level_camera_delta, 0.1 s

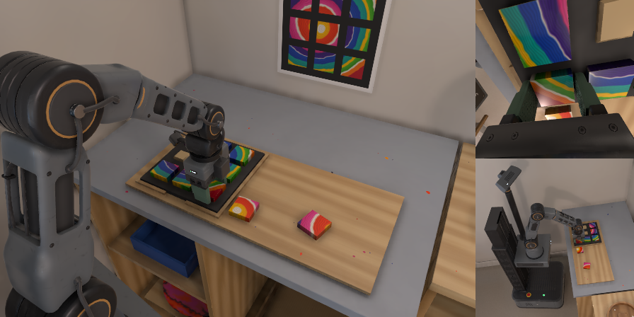R -90 598 606, 0 100 0, 52 0 86, 56. Base. Camera 636, -3 65 76, 100 5 0

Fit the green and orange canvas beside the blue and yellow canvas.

R500500500500500500508
